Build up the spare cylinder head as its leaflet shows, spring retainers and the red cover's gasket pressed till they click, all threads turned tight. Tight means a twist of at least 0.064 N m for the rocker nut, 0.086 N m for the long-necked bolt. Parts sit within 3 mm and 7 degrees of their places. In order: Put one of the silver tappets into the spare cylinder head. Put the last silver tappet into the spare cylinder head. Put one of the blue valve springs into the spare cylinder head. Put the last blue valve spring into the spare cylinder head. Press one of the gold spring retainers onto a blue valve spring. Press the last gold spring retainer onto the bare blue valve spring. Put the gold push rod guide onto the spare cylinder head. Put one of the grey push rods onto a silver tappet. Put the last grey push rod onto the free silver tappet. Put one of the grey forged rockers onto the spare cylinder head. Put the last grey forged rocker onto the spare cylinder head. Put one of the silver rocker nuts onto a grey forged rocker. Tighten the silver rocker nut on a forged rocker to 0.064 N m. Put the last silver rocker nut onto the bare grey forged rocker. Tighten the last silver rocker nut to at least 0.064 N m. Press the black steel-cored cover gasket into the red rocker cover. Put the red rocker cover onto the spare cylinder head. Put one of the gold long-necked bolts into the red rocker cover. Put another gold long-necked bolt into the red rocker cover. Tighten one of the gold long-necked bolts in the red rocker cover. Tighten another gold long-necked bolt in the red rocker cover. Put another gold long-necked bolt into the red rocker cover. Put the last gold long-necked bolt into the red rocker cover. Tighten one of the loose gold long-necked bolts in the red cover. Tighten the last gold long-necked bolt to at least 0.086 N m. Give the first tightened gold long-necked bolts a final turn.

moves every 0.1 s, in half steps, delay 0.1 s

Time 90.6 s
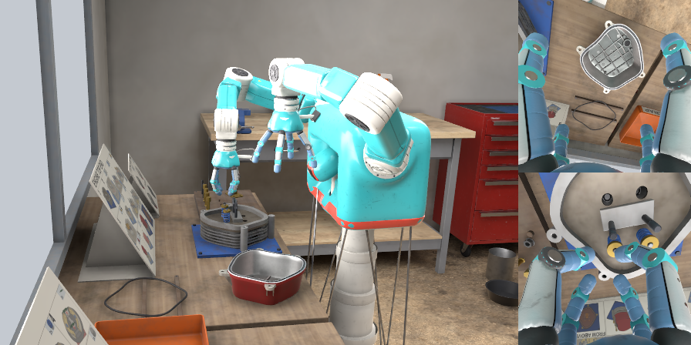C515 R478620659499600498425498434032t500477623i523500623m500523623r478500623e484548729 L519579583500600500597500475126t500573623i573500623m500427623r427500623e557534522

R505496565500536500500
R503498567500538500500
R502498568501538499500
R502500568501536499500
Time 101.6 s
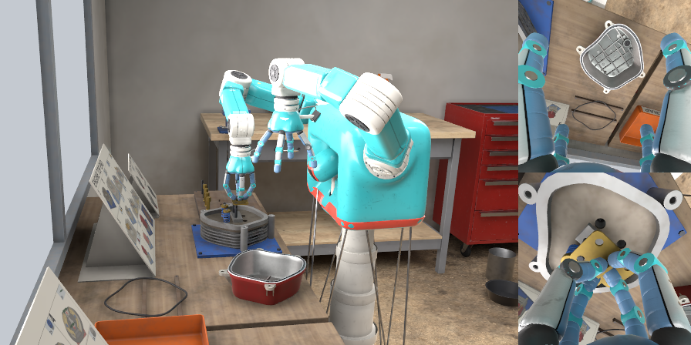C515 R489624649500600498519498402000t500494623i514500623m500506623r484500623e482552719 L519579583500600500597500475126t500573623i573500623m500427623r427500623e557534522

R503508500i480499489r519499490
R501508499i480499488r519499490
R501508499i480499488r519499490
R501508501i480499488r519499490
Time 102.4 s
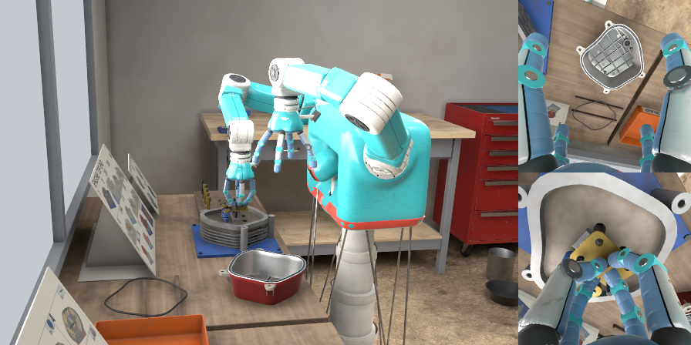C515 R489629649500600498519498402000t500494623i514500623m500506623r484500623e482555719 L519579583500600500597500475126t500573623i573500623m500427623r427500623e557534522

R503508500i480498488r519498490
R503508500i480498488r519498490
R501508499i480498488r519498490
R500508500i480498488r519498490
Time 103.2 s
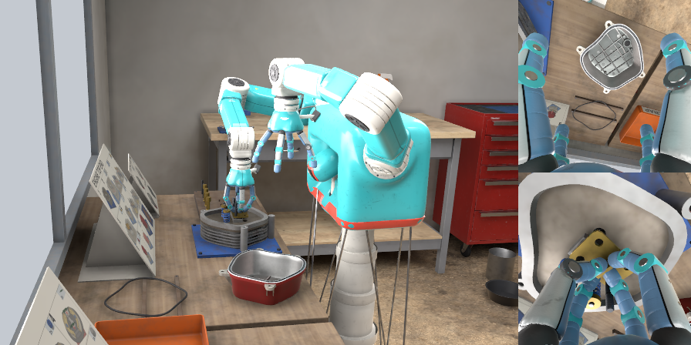C515 R489634649499600497520498402000t500494623i514500623m500506623r484500623e481558718 L519579583500600500597500475126t500573623i573500623m500427623r427500623e557534522

Ri480498488r519498490
Ri480498488r519498490
Ri480498488r519498490
Rt500506497i489499495m500490495r510499496
Rt500499500i499500500m500499500r501500500
Rt500499500i501500500m500501500r499500500
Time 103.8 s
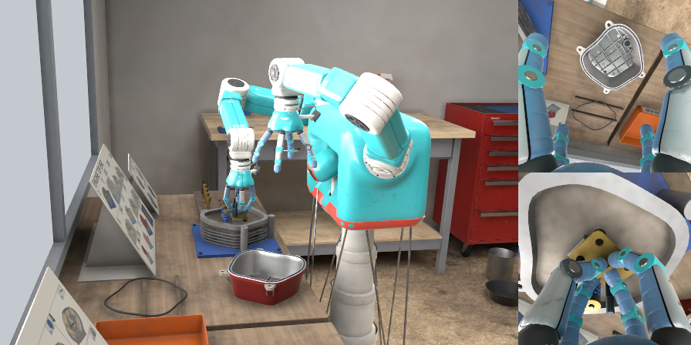C515 R489634649499600497520498402000t500494623i514500623m500507623r484500623e481558718 L519579583500600500597500475126t500573623i573500623m500427623r427500623e557534522

Rt500498500i502500500m500503500r498500500
Rt500497499i503500499m500504499r497500499
R501498501t500489499i508500499m500511499r492500499
Rt500488500i509500500m500511500r492500500
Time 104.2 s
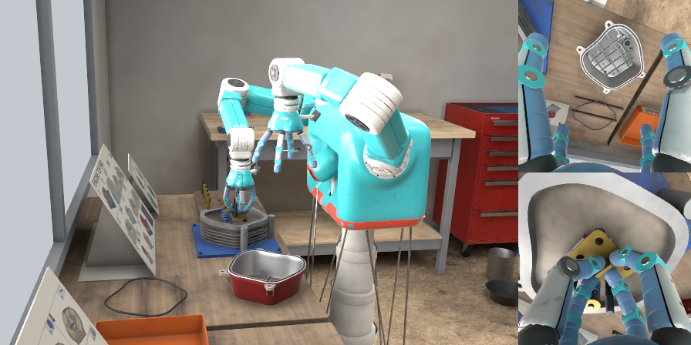C515 R489634649499600497520498402006t500490623i517500623m500510623r481500623e481558718 L519579583500600500597500475126t500573623i573500623m500427623r427500623e557534522

Ri505500500r496500500
Ri499500501m500505501r501500501
Ri497500500r504500500
R500486500500502500500
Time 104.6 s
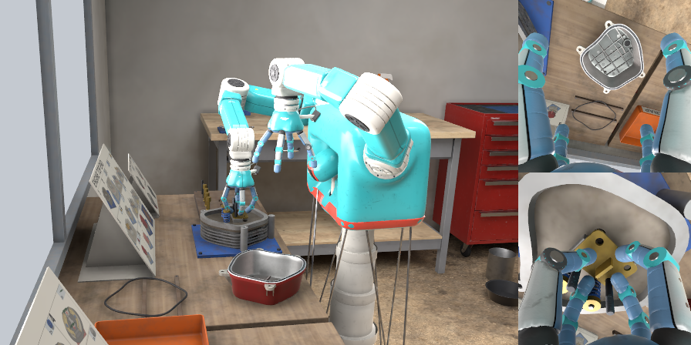C515 R489634649499600497520498402027t500479623i523500623m500520623r476500623e481558718 L519579583500600500597500475126t500573623i573500623m500427623r427500623e557534522

R500464500e506474500
R498442510500508500500
R492428527500516500500
R479440551501520499500
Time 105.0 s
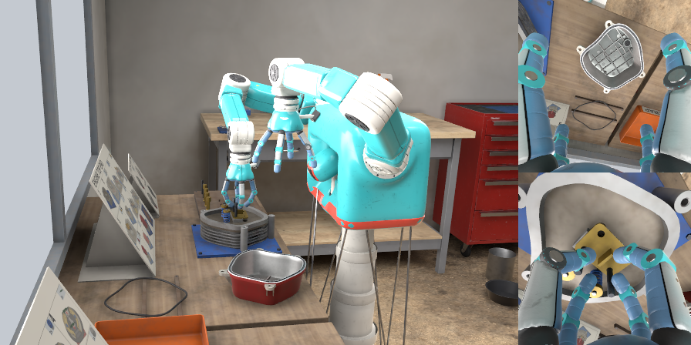C515 R489625651499600497515498401027t500479623i521500623m500520623r479500623e483550722 L519579583500600500597500475126t500573623i573500623m500427623r427500623e557534522

R468474579503520500500
R463500594501518499500
R462510598501518499500e517504592
R460512597500518500500e523506587
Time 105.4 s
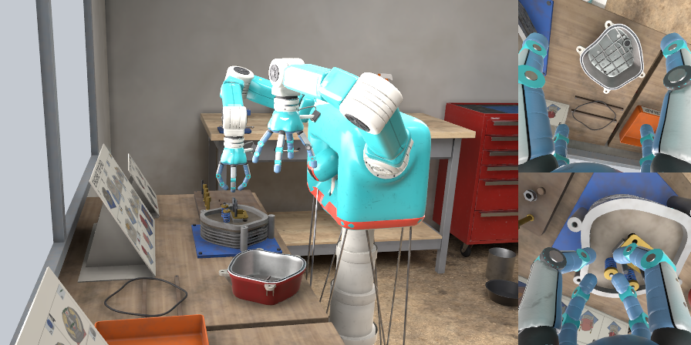C515 R481621668499600498500498400027t500479623i521500623m500520623r479500623e486549741 L519579583500600500597500475126t500573623i573500623m500427623r427500623e557534522

R460514597501516501500e527506582
R462514598503516500500
R460512597501518499500
R460512597500518500500
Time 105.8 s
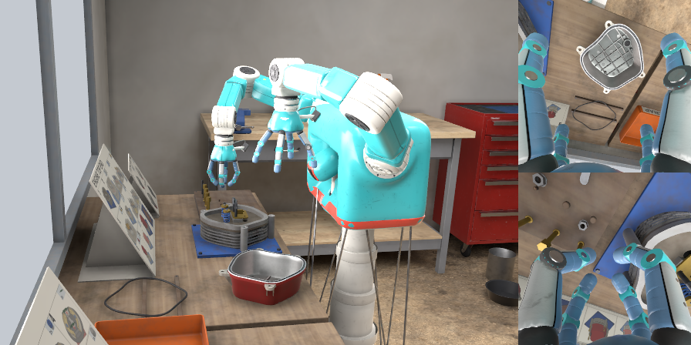C515 R472624690499600499487499401027t500479623i521500623m500520623r479500623e493551759 L519579583500600500597500475126t500573623i573500623m500427623r427500623e557534522

R462514596500518500500
R462514596501518499500
R460512597503518500500e536504546
R460512597501516501500e535500539
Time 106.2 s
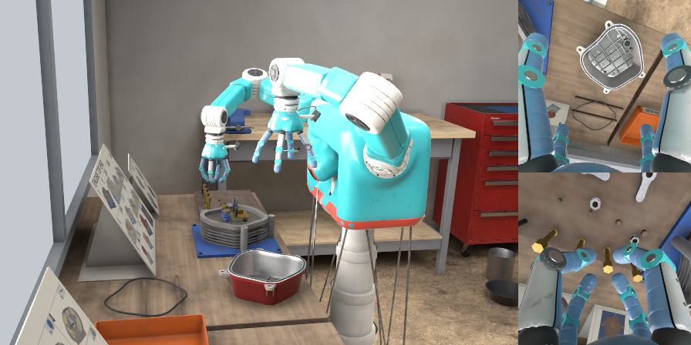C515 R464628711500600499474499404027t500479623i521500623m500520623r479500623e501554772 L519579583500600500597500475126t500573623i573500623m500427623r427500623e557534522

R460512597500516500500
R466514589501516499500
R471516573500514500500
R481512549501510501500
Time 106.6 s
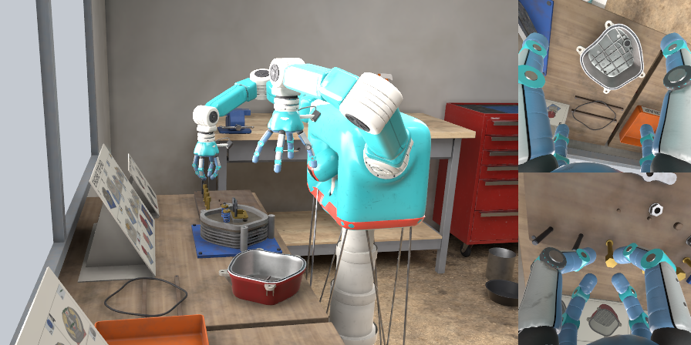C515 R455631732500600500462500407027t500479623i521500623m500520623r479500623e507556778 L519579583500600500597500475126t500573623i573500623m500427623r427500623e557534522

R493502521
R499498504
R501498499500500500500
R501498499
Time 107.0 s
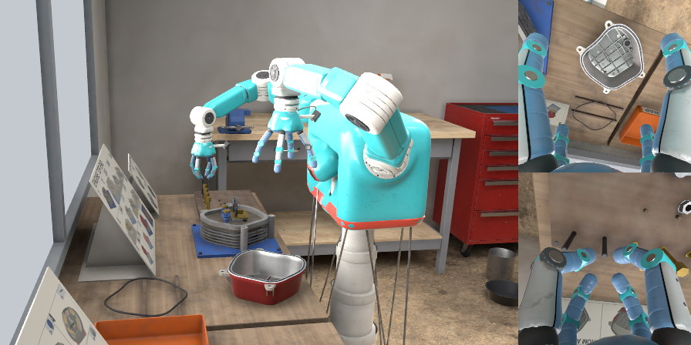C515 R454633736500600500459500409027t500479623i521500623m500520623r479500623e507556779 L519579583500600500597500475126t500573623i573500623m500427623r427500623e557534522

hold
R500506500t500505500i495500500m500495500r505500500
R500526500
R501536501i495500500m500496500r505500500
R503532500t500507497i489500495m500489495r511500495
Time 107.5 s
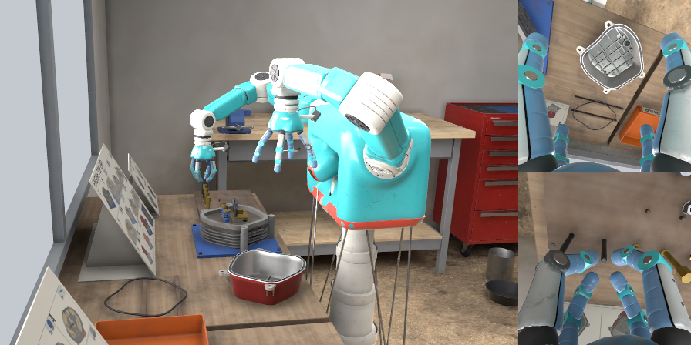C515 R453638736500600500459500409019t500484623i517500623m500516623r483500623e506558778 L519579583500600500597500475126t500573623i573500623m500427623r427500623e557534522

R503520500t500501500i499500500m500499500r501500500
R501508501r499500501
hold
hold
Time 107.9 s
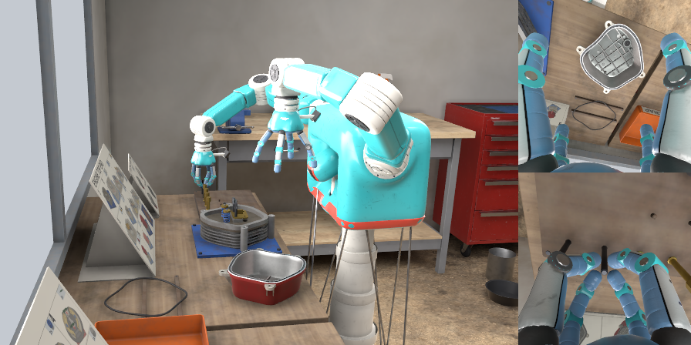C515 R453641736500600500459500409016t500485623i515500623m500515623r485500623e505559778 L519579583500600500597500475126t500573623i573500623m500427623r427500623e557534522

hold
Rt500505500i495500500m500495500r505500500
hold
Rt500505500i495500500m500495500r505500500
Rt500505500i495500500m500495500r505500500
Rt500505500i495500500m500495500r505500500
